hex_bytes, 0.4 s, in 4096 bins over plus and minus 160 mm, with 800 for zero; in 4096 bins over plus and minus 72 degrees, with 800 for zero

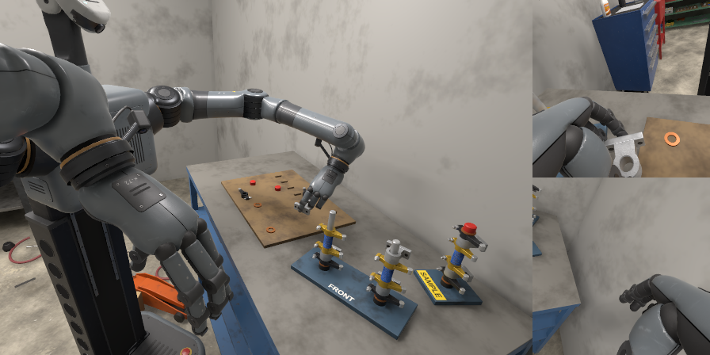R -96 255 249, 0 100 0, 90 0 -44, 96, tips 17 -13 122, 29 106 123, 6 107 125, -18 107 121. L 142 466 767, -27 94 22, 46 -7 89, 28, tips 15 -16 123, 26 -77 125, 6 -45 64, -13 -42 57. Base. Camera 586, 1 44 90, 100 -3 0

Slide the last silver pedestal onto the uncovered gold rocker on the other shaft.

8008008008008008000008008008008008008008008008008008008007B67526A293E84B49CDD2800800800800800800800800800800800800800800800
